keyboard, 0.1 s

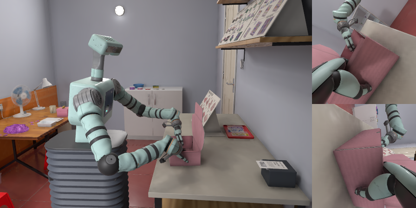R 150 540 1184, 60 79 11, 3 -16 99, 7, tips 15 36 104, 17 55 104, 4 57 104. L 140 545 1425, 25 96 -15, -3 16 99, 9, tips 12 -36 103, 18 -56 104, 3 -58 104. Base. Camera 573, 0 20 98, 100 2 0

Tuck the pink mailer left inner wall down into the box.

R> x7 L> w1 i2 x9
